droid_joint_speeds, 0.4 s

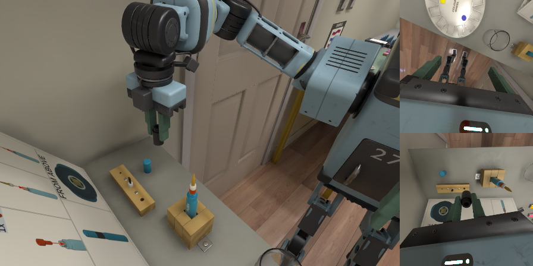R joints -9 116 32 89 113 -92 -169, 444 -504 239, 0 0 -100, -2 100 0, 23. L joints 142 3 -97 79 -57 92 -105, 429 -52 291, 0 0 -100, 0 -100 0, 110. Torso joints 465. Base. Camera 714 -219 547, -66 -43 -62, -60 80 7

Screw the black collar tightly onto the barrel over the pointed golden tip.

[-0.17, 0.34, 0.23, 0.24, 0.23, 0.15, -0.01, 0.80, 0.00, 0.00, 0.00, 0.00, 0.00, 0.00, 0.00, 0.00, 0.000, 0.000, 0.000, 0.000]
